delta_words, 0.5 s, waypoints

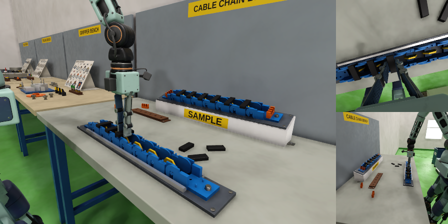R -137 215 576, 0 100 1, 71 1 -71, 22. Base. Camera 282, 1 26 97, 100 -2 0

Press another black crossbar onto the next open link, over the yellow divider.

R right 1 down 8 tipaway 0 close 22 B500500500
